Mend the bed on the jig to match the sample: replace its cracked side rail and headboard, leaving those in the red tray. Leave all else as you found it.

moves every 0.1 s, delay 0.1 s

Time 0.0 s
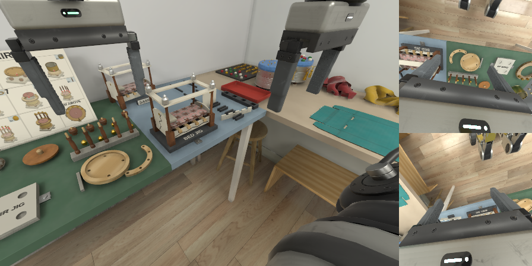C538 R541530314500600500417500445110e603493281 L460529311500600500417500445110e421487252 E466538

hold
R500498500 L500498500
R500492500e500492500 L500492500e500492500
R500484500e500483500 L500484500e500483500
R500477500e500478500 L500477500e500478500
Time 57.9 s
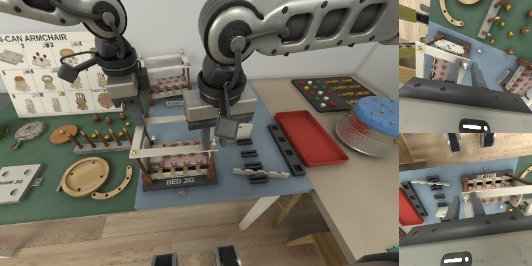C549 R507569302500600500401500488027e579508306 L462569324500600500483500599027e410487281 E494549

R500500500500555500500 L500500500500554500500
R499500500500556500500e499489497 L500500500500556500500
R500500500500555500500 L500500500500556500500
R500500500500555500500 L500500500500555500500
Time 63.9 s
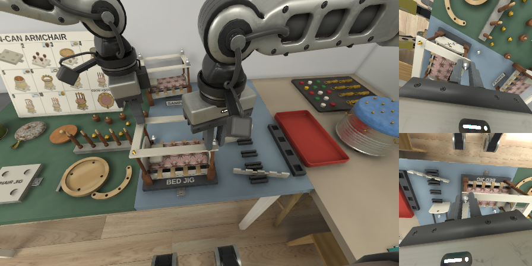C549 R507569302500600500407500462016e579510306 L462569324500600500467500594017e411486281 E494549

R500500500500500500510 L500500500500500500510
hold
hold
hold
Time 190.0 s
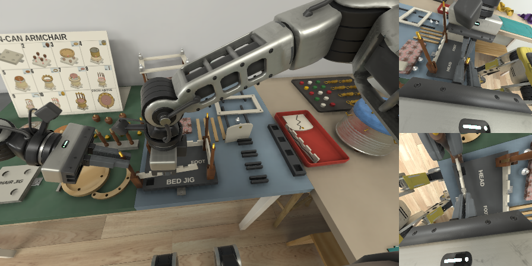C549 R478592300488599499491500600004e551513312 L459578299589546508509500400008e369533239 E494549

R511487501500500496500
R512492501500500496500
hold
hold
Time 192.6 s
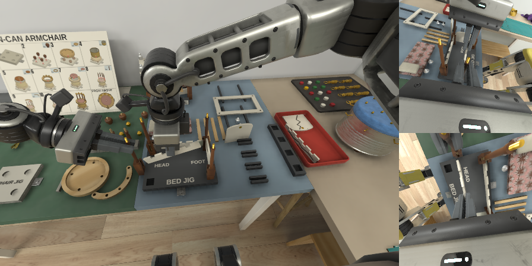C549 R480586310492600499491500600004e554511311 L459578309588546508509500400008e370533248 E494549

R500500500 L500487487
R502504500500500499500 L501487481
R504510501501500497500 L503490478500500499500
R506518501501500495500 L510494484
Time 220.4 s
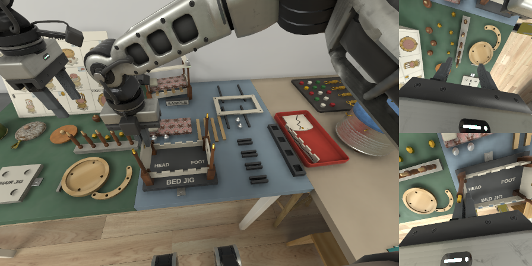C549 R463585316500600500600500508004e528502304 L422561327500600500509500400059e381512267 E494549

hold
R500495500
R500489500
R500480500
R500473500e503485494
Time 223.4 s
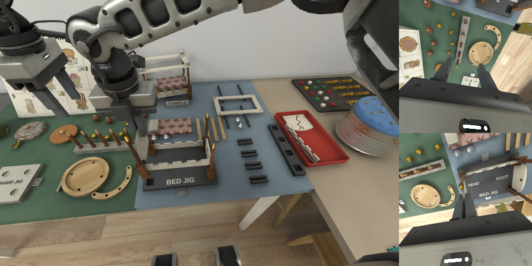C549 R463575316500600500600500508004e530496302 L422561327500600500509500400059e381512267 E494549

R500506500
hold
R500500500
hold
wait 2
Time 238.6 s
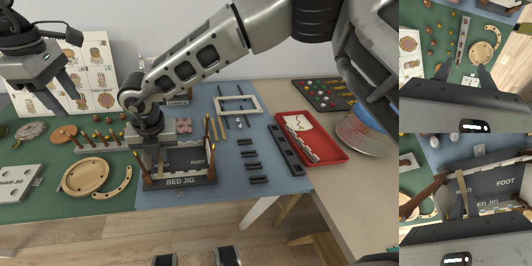C549 R472597312500600500600500509011e533505307 L422561327500600500509500400059e381512267 E494549

hold
hold
hold
R500499500
R500495500
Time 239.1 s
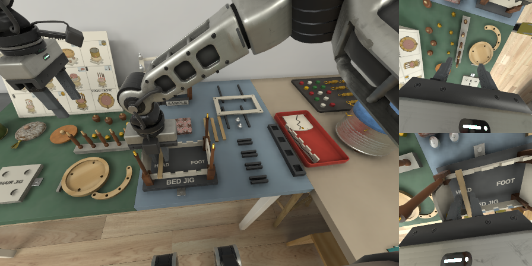C549 R472597312500600500600500509021e533505307 L422561327500600500509500400059e381512267 E494549

R500488501
R502480503
R504476507
R511482517
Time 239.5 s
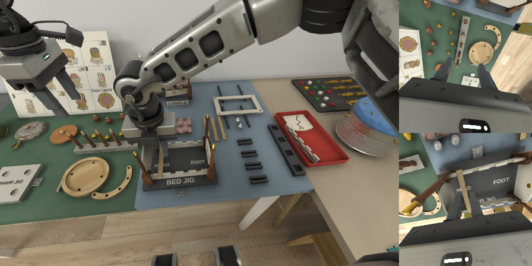C549 R472591313500600500600500509021e535502306 L422561327500600500509500400059e381512267 E494549

R517491528
R523497536
R526500541
R528500543
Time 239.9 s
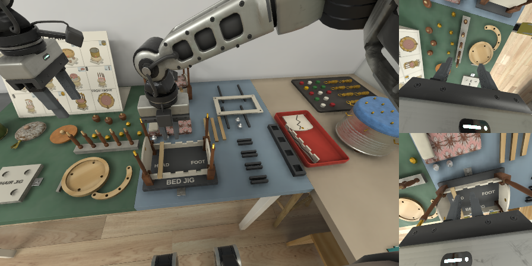C549 R481587326500600500600500509021e543502308 L422561327500600500509500400059e381512267 E494549

R528501543
R529502542
R531504538
R532509528
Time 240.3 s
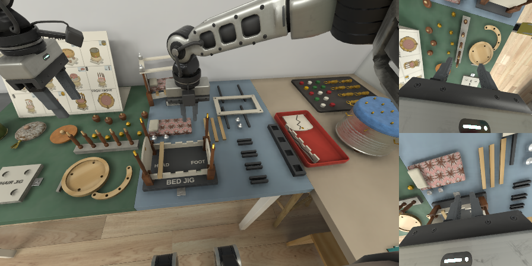C549 R494587344500600500600500509021e551506310 L422561327500600500509500400059e381512267 E494549

R531514517
R524512509
R515509503
R506509501
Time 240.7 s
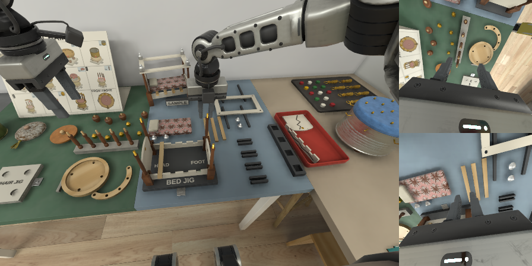C549 R505592351500600500600500509021e559510311 L422561327500600500509500400059e381512267 E494549

R502511501
R500518500
R500523500
R500521500
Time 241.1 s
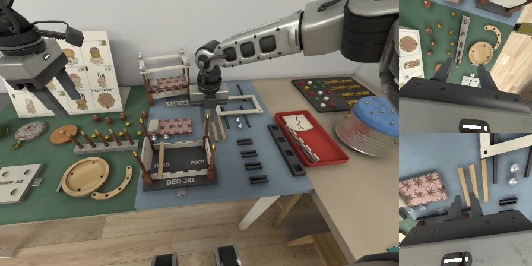C549 R506600351500600500600500509021e559515312 L422561327500600500509500400059e381512267 E494549

R500513500
R499506500
hold
hold
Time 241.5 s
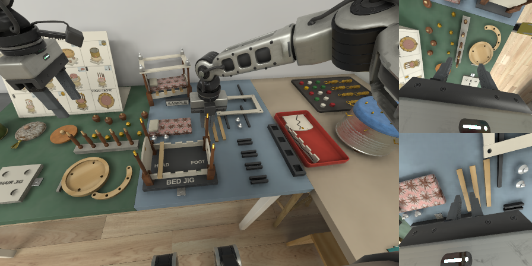C549 R506604351500600500600500509021e558517312 L422561327500600500509500400059e381512267 E494549

hold
R500505499
R500511499
R500514500e496506501
R500512501e496503500
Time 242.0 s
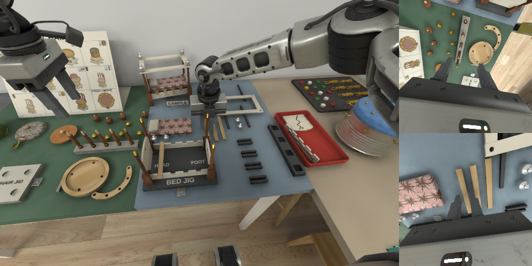C549 R506607350500600500600500509021e558518312 L422561327500600500509500400059e381512267 E494549

R500507500
hold
hold
R501500500500500500479
hold
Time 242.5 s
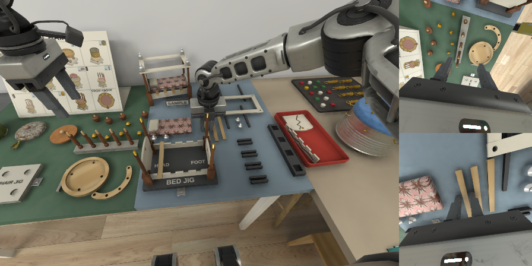C549 R506609351500600500600500509021e557519313 L422561327500600500509500400059e381512267 E494549

R500500500
hold
hold
hold
R500493500
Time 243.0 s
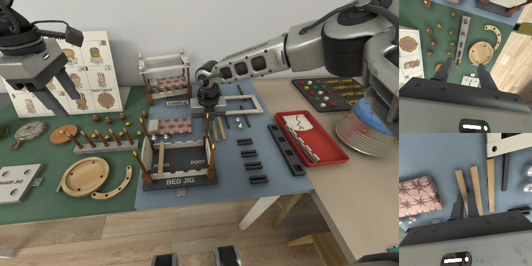C549 R506609351500600500600500509011e557519313 L422561327500600500509500400059e381512267 E494549

R500485500
R498471500
R495460499
R483458496
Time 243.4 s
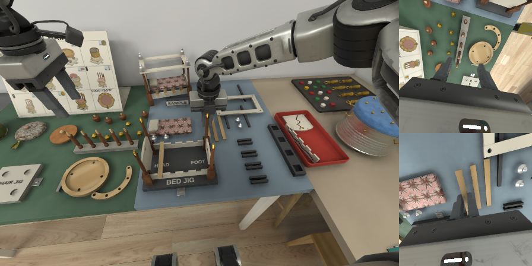C549 R506600351500600500600500509011e558515312 L422561327500600500509500400059e381512267 E494549

R472463491
R469475479500500501500
R472486467500500503500
R476495457499500504500
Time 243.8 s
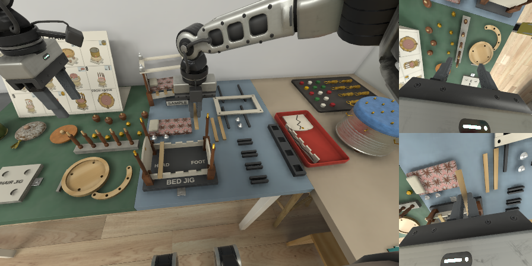C549 R495586344499600500600501509011e554507310 L422561327500600500509500400059e381512267 E494549

R477499452499500504500
R478500450499500504500
R479500452499500504500e491485494
R483502461499500504500e492489495
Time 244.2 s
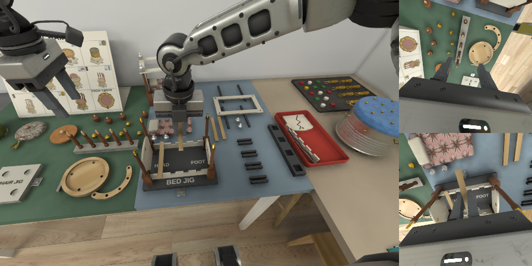C549 R484586323493600500599507509011e552501308 L422561327500600500509500400059e381512267 E494549

R488505471499500505500
R493512484499500508500
R497517494499500510500
R500517499499500508500
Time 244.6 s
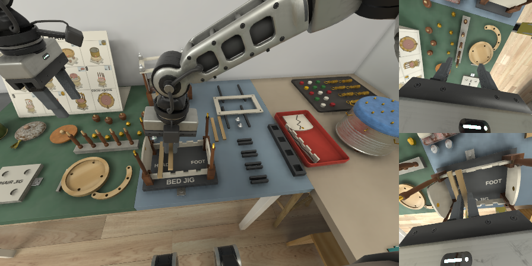C549 R479589313483599499598517509011e551499307 L422561327500600500509500400059e381512267 E494549

R500511500499500506500
R500505500
hold
hold
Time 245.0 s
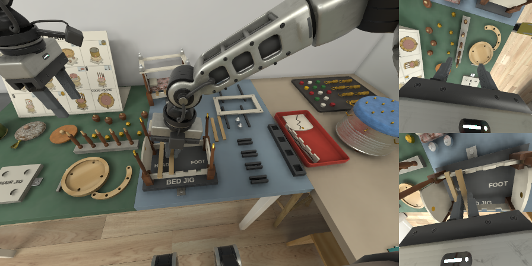C549 R479593313476597498597524509011e554503309 L422561327500600500509500400059e381512267 E494549

R501502500
R502504500
R503505500
R502504501500500499500
R501504500501500494500
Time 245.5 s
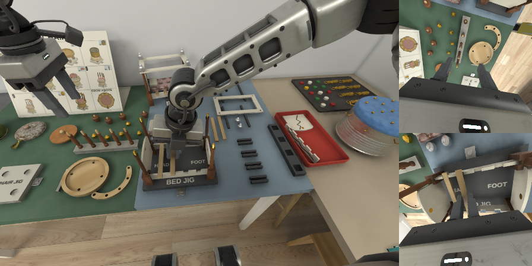C549 R480595313476597498597524509011e554503309 L422561327500600500509500400059e381512267 E494549

R500504500502500487500
R500504500502500484500
R500504500501500485500
R500502500501500491500
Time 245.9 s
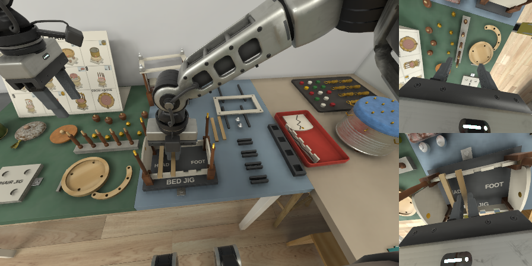C549 R480596313492600499599508509011e545503308 L422561327500600500509500400059e381512267 E494549

hold
hold
R500501500500500500510
hold
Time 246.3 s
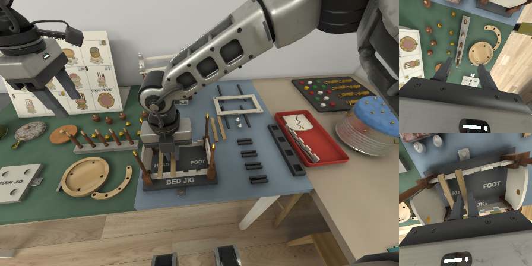C549 R480597313500600500600500509011e541503308 L422561327500600500509500400059e381512267 E494549

hold
hold
R500498500
R500493500
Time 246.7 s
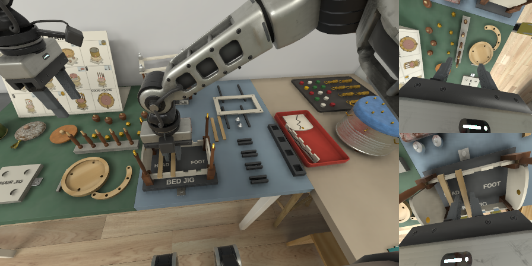C549 R480597313500600500600500509021e540503308 L422561327500600500509500400059e381512267 E494549

R500487501
R501480504
R504477509
R509483520
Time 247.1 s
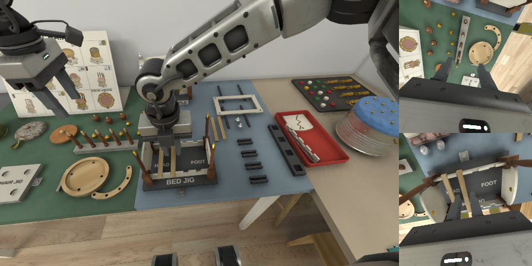C549 R481590314500600500600500509021e542500307 L422561327500600500509500400059e381512267 E494549

R513491532
R517498541
R520500547
R521500548
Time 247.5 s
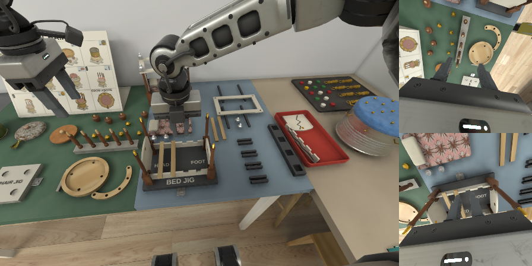C549 R487587329500600500600500509021e549501308 L422561327500600500509500400059e381512267 E494549

R522501547
R527504539
R533508530
R537511519
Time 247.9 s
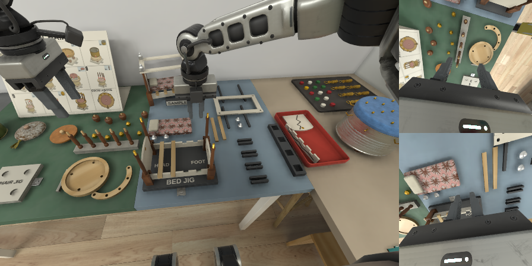C549 R498588347500600500600500509021e554507310 L422561327500600500509500400059e381512267 E494549

R537512510e525502499
R528509505e519500498
R517506503e511499498
R507508501e504503500
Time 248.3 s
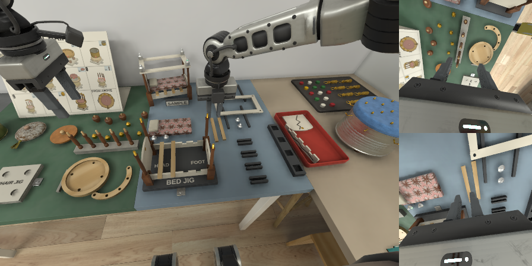C549 R512592351500600500600500509021e564509310 L422561327500600500509500400059e381512267 E494549

R502511500
R500518500
R500523500
R499521500
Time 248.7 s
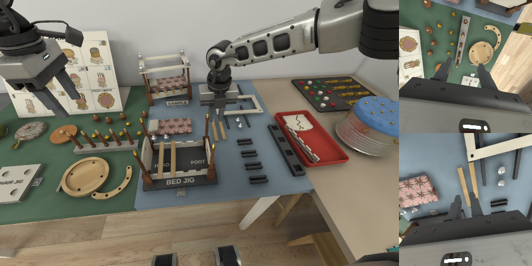C549 R513599351500600500600500509021e564512310 L422561327500600500509500400059e381512267 E494549

R500514500
R500506500e502507501
hold
hold
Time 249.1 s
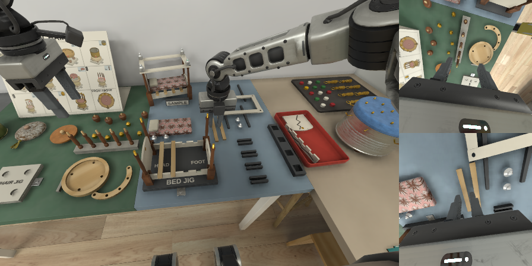C549 R513604351500600500600500509021e564516311 L422561327500600500509500400059e381512267 E494549

hold
R500505500
R500511500
R500514500
R500512500
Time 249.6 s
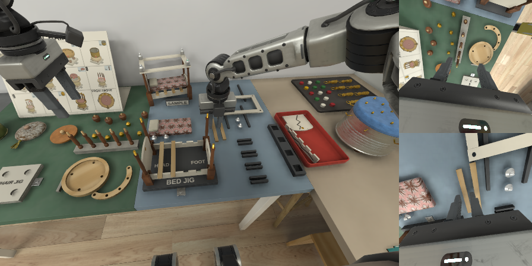C549 R513606351500600500600500509021e564518312 L422561327500600500509500400059e381512267 E494549

R500507500
hold
hold
R500500500500500500479
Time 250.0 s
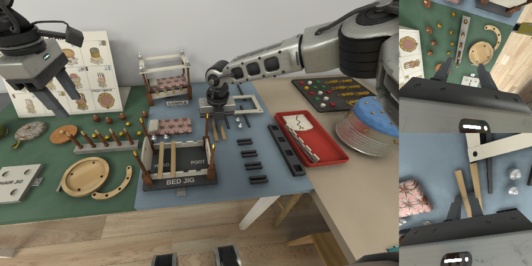C549 R513609351500600500600500509021e563520312 L422561327500600500509500400059e381512267 E494549

hold
hold
hold
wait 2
R500494500
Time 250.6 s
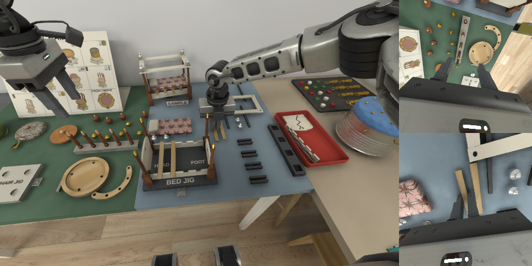C549 R513609351500600500600500509011e563520312 L422561327500600500509500400059e381512267 E494549

R499486500
R499475500
R496466499
R486464498
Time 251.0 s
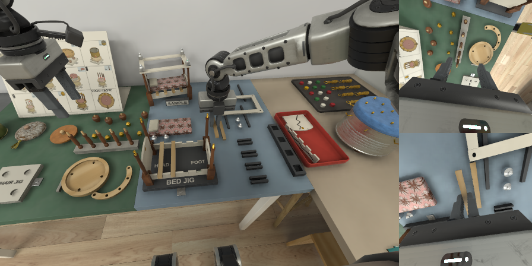C549 R513601351500600500600500509011e564516311 L422561327500600500509500400059e381512267 E494549

R474467496
R466474492
R464480488
R471488477500500499500
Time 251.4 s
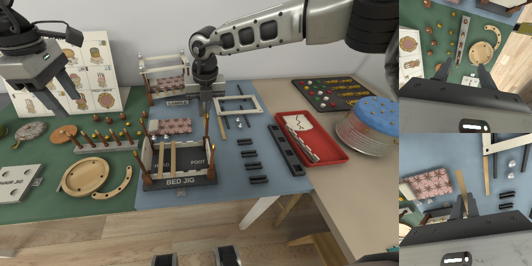C549 R501588349501600500600499509011e559510311 L422561327500600500509500400059e381512267 E494549

R481494467500500498500
R488498457500500497500e492481494
R491500452500500496500
R492500451500500495500
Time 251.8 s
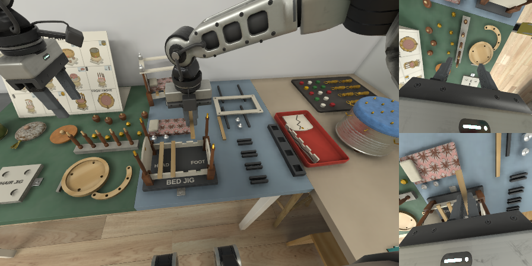C549 R493586333504600501600496509011e553504309 L422561327500600500509500400059e381512267 E494549

R492501455500500496500
R494503464500500496500
R496506475500500495500
R498512487501500492500
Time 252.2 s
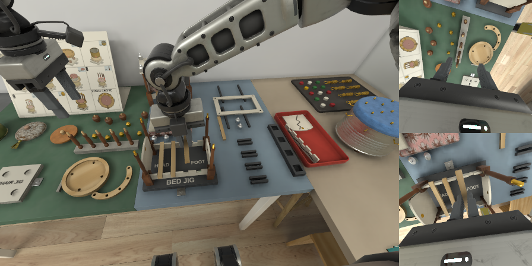C549 R490587316511599501599489509011e547498307 L422561327500600500509500400059e381512267 E494549

R499517496501500491500
R499515500500500492500
R500511500500500495500
R500505500501500498500
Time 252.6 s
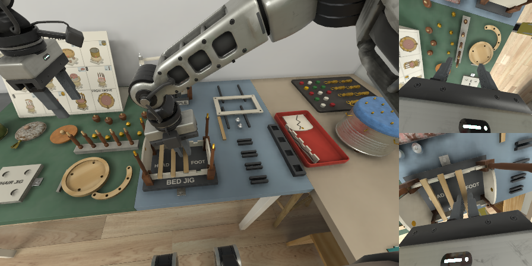C549 R489593313523597502597477509011e538501306 L422561327500600500509500400059e381512267 E494549

hold
hold
R499502500501500500500
R499504500503500500500
